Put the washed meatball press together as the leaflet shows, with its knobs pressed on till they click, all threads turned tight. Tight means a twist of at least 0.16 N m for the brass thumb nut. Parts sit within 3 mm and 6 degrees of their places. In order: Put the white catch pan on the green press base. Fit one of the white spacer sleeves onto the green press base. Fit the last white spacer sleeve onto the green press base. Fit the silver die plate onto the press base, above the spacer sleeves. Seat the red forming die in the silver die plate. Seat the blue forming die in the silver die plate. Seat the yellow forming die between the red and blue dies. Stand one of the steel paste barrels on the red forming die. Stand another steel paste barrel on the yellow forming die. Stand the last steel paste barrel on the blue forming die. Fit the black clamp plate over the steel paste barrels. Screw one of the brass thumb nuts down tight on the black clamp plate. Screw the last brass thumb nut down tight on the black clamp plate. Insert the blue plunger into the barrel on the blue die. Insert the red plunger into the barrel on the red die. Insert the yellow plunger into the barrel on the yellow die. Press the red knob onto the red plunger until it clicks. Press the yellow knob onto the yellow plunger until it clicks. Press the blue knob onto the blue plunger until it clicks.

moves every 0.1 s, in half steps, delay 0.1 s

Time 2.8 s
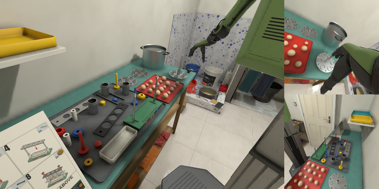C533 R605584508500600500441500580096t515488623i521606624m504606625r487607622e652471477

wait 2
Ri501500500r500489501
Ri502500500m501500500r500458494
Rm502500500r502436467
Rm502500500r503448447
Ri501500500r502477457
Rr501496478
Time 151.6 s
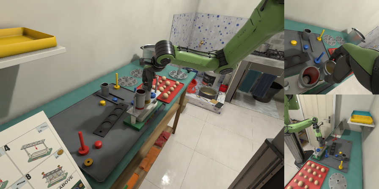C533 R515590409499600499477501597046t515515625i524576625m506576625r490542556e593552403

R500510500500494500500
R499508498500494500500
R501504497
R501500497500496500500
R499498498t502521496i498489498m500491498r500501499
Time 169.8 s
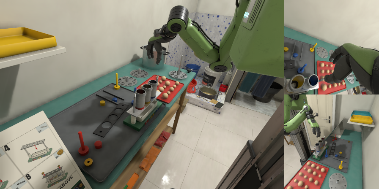C533 R520560423506599514452490587047t515516625i524578626m507578625r490540566e592552409

R479552558511486498500
R486574568508492503500
R496580568505494506500
R506584565503494510500
R514584564501494508500
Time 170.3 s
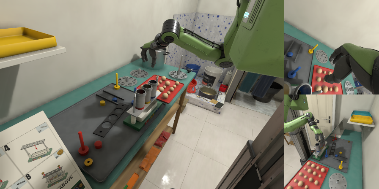C533 R516573437506597523441485579047t515516625i524578625m506578626r490540566e600547412

R525584562500492507500
R534582560500490507500
R544578560497490508500
R552574558495490507500
R560568554494488505500
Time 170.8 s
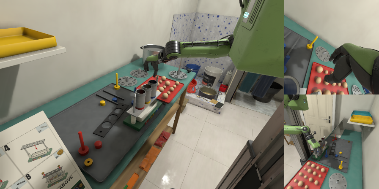C533 R522594453499597523436481575047t515516625i524578625m506578626r490540566e612536417

R566560549492488504500
R570550544490488503500
R570542539490488503500
R565532533490490500500
R557524527492492501500
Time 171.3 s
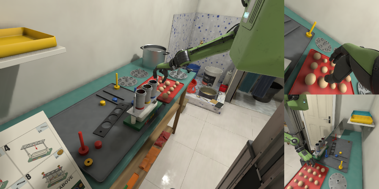C533 R539609465493599516429484569047t515516625i524578625m506578626r490540566e618524423

R547516520492494501500
R539510515493494500500
R521504508
hold
hold
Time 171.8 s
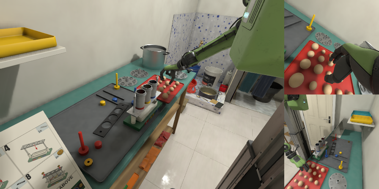C533 R551613470492599509425488565047t515516625i524578625m506578626r490540566e620518425

hold
B500500502
B500500509
B500500520
B500500531
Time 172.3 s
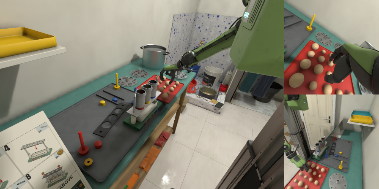C533 R550613470492599509425488565047t515516625i524578625m506578626r490540566e619518425

B500500541
R497498498 B500500550
B500500559
B500500565
R499500499 B500500571
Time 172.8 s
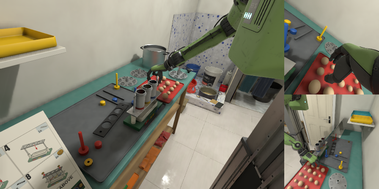C533 R526613463491599507416488552047t515516625i524578625m506578626r490540566e601518430

B501500577
B501500581
B501500584
B501500585
B501500584
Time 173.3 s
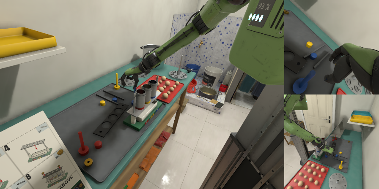C533 R487613442489599505405488527047t515516625i524578625m506578626r490540566e569518431

B501500583
B501500579
B501500575
B500500569
B500500563
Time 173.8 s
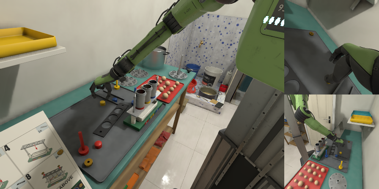C533 R454613410488599501401488499047t515516625i524578625m506578626r490540566e535518423

B501500555
B501500546
B501499537
R500500502 B501499526
B501499516
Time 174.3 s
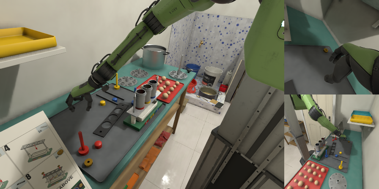C533 R438613384488599499403488480047t515516625i524578625m506578626r490540566e516518413

R500500504
R500500502
hold
hold
hold
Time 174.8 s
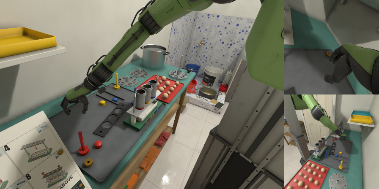C533 R436613381488599499403488477047t515516625i524578625m506578626r490540566e513518411

R514510496500492500500 B500500500
R530520494500482498500
R546528494500476498500
R554530491498472500500
R560532491498470500500
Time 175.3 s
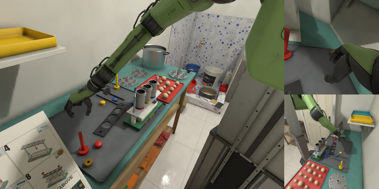C533 R441617380489599498406489467047t515516625i524578625m506578626r490540566e515520411

R558528491496470502500
R552522491496474502500
R546518494498478504500
R538512496498482504500
R530508496498486502500
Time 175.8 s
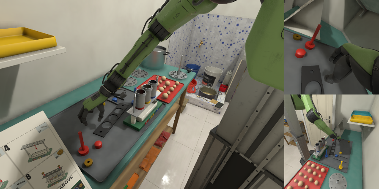C533 R454624378488599493417486446047t515516625i524578625m506578626r490540566e523524411

R516504498
R506502498500498500500
R502500500
hold
R500500500
R500508500500504500500
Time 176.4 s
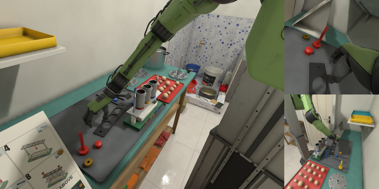C533 R459625377488599491421485441047t515516625i524578625m506578626r490540566e525525411

R498516502500510500500
R498520504500514500500
R498520502500512500500
R500516500500510500500
R498512500500508500500
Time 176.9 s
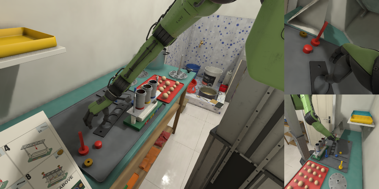C533 R458629378487599492416485447047t515516625i524578625m506578626r490540566e528529409

R494508500500506500500
R490502498500506500500
R486500496500506500500
R484500496500508500500
R486500496500508500500
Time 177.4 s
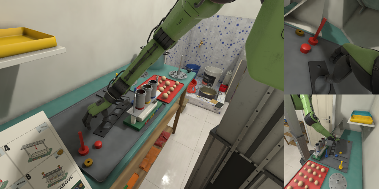C533 R456630377486599493413485453048t515516625i524578625m506578626r490540566e528532408

R486500496500506500500
R486500496500506500500
R486500496500508500500
R486500494500508500500t499500500
R486500496500508500500
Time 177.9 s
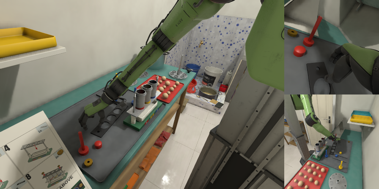C533 R453630377486599494410485459048t515515625i524578625m506578626r490540566e527533406

R486500496500506500500
R488500496500506500500
R488500496500506500500
R490500496500506500500
R492500498
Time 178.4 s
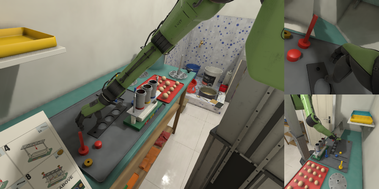C533 R449630376486599494408484464048t515515625i524578625m506578626r490540566e527535405

hold
R500494500500498500500t501500499
R502486498500494500500
R500480498500492500500
R502478498500490500500
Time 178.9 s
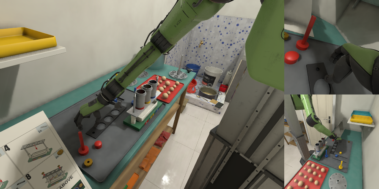C533 R449629375486599494408484463048t515516624i524578625m506578626r490540566e525533406

R500478498500488500500t500500501
R502482498500490500500
R502488498500494500500
hold
hold
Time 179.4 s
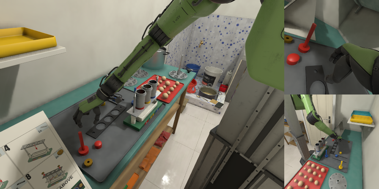C533 R449624375486599493411484457048t515515625i524578625m506578626r490540566e523528409

R500500500
hold
hold
hold
R500500502
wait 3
R486482492502506498500
R472462484504512496500
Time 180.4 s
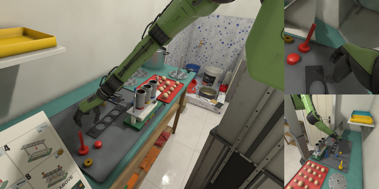C533 R449624375486599493411484457048t515515625i524578625m506578626r490540566e523528409

R462444476506518494500
R462434470508522496500
R466424462508526498500
R474418458508528500500
R482416456508528504500
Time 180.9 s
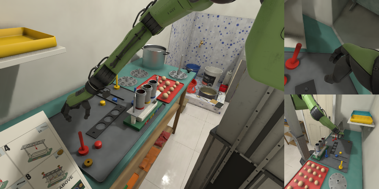C533 R440610369489599500405490471048t515515625i524578625m506578626r490540566e513517411

R492416456506526506500
R502422458504524508500
R508426462504522510500
R512438470502518510500
R512446474502514508500
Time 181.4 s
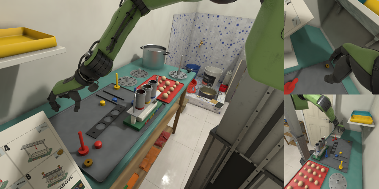C533 R438589358485598508401485493048t515515625i524578625m506578626r490540566e498501410

R512456480500510508500
R510466486500508506500
R508482492500506504500
R504492498
hold
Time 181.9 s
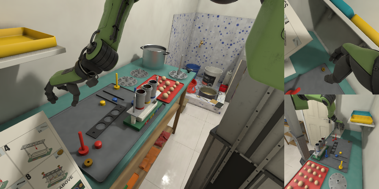C533 R441579354479597510402479502048t515515625i524578625m506578626r490540566e491493406

hold
hold
B500500496
B500500487
R500500500 B500500476
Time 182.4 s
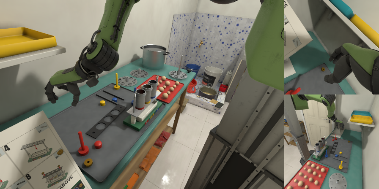C533 R441579354479597510402479503048t515515625i524578625m506578626r490540566e491493406

R500500502 B500500467
B500500459
B500500450
B500500442
R502500500 B500500435
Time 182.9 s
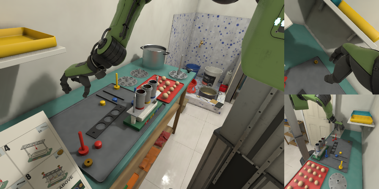C533 R448579374481597513404479517048t515515625i524578625m506578626r490540566e508493420

R502500502e491490496 B500500430
B500500425
B500500421
B500500416
B500500414
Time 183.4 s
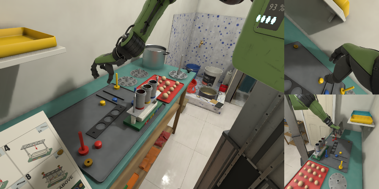C533 R466579403485597517410479539048t515515625i524578625m506578626r490540566e530492433

B499500414
B499500414
B500500415
B500500418
B500500422
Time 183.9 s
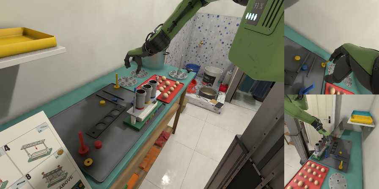C533 R499579434491597521426479565048t515515625i524578625m506578626r490540566e569492442

B500500427
B500500432
B500500438
B500500445
B500500454
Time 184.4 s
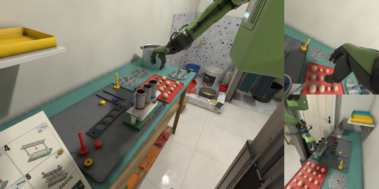C533 R532579450497597523445479581048t515515625i524578625m506578626r490540566e602492440

B500500462
R498498499 B500500471
B500500481
B499500491
R498500499 B498500501
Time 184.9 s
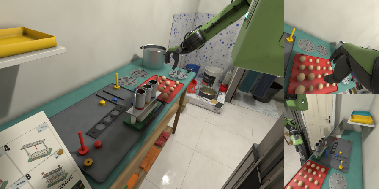C533 R550579455499597523457479588048t515515625i524578625m506578626r490540566e619492436

B495500511
B491500523
B486499534
R499498497 B481499543
B477499551
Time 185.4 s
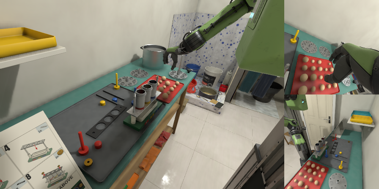C533 R545579452498597523452479585048t515515625i524578625m506578626r490540566e616493436

B474498558
R500500500500498500500 B471498566
R498500499 B469498572
B467497576
B465497581
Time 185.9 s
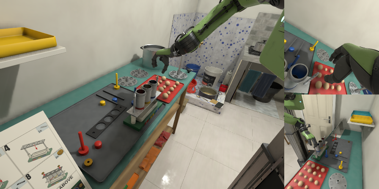C533 R529579436493597522434479572048t515515625i524578625m506578626r490540566e602494436

B464497582
B464497582
R500500500 B464497582
B464497580
B466497577
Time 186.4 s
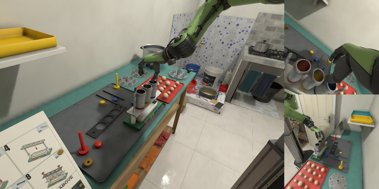C533 R512579409487597519415479549048t515515625i524578625m506578626r490540566e582494432

B469497573
B471498566
R498500501 B474498558
B477498551
B482499543
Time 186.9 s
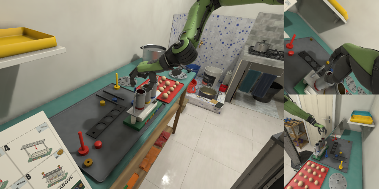C533 R505579384482597515406479526048t515515625i524578625m506578626r490540566e568494423

B486499533
B491499524
B495499515
R500500502500502500500
R500500502
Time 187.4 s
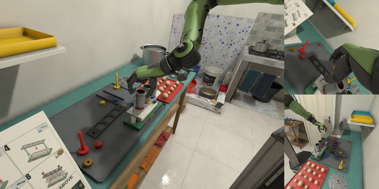C533 R505579373481597513403479516048t515515625i524578625m506578626r490540566e562493418

hold
hold
hold
hold
hold
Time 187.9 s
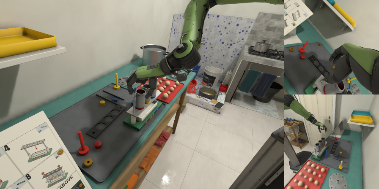C533 R504579373481597513404479516048t515515625i524578625m506578626r490540566e561493418

R480498515503504504500 B500500500
R458496533503508508500
R443496549504512512500
R434496558504516514500
R430496569506518513500
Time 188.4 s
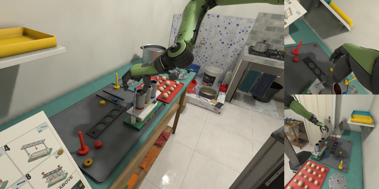C533 R497578379477596516405474520048t515515625i524578625m506578626r490540566e562495418

R428498575506520511500
R431502581505520509500
R434510583503522508500
R440520584501524506500
R447534581498526502500
